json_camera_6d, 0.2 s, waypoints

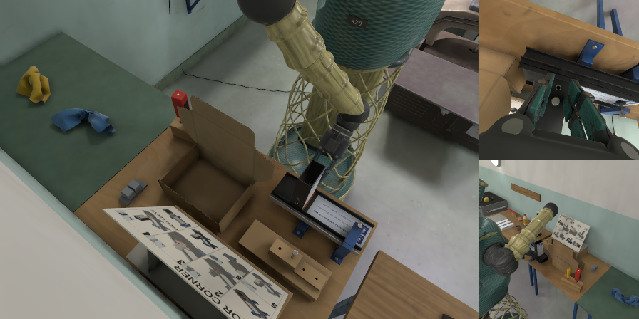R 249 48 991, -43 85 30, 80 51 -31, 28. Base. Camera 988, 0 -54 -84
{"arm": {"position": [0.249, 0.048, 0.991], "rotation": [0.418, -0.106, 0.902, 0.801, 0.511, -0.311], "gripper": 0.028}, "base": [0.000, 0.000, 0.000]}

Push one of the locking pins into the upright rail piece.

{"arm": {"position": [0.252, 0.043, 0.987], "rotation": [0.420, -0.110, 0.901, 0.801, 0.511, -0.311], "gripper": 0.028}, "base": [0.000, 0.000, 0.000]}
